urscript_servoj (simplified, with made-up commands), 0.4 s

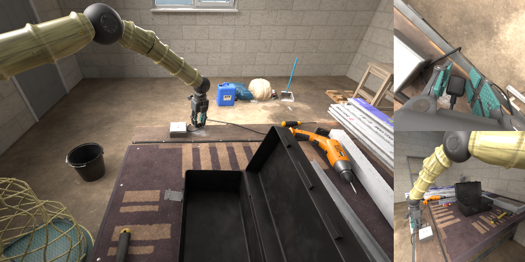R joints 105 2 -12 57 22 -49 -92, 963 -319 28, 3 9 -100, 95 -31 0, 40. Torso joints 705. Camera 257 -936 654, 60 53 -59, 67 -74 1
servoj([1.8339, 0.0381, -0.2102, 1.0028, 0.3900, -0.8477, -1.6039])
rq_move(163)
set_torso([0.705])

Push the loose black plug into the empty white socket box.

servoj([1.8357, 0.0393, -0.2082, 1.0053, 0.3873, -0.8477, -1.6122])
rq_move(253)
